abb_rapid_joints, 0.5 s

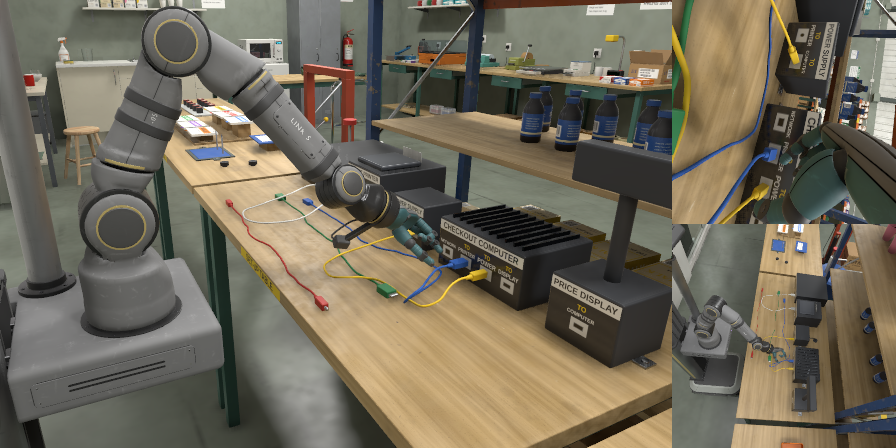R joints 0 17 -14 123 -30 -21 -34, 549 -113 72, 47 -57 -68, 78 63 2, 29, tips 13 10 104, 13 68 105, 6 36 62. Torso joints 512. Base. Camera 20 -793 444, 42 84 -35, 89 -45 0
MoveAbsJ [0.5,17.4,-14.4,123.2,-29.7,-20.7,-33.5], vmax, fine, tool0;
g_MoveTo 29.3;
Set_thumb [12.7,10.4,104.1];
Set_index [13.0,68.1,105.2];
Set_middle [5.6,36.5,62.4];
Set_torso [512.3];
Set_base [0.0,0.0,0.0];

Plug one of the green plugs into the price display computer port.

MoveAbsJ [-38.6,25.8,-48.1,122.5,34.7,-12.5,-60.6], vmax, fine, tool0;
g_MoveTo 29.6;
Set_thumb [12.8,10.2,104.1];
Set_index [13.1,68.5,105.2];
Set_middle [5.6,36.5,62.5];
Set_base [0.0,-0.2,0.0];
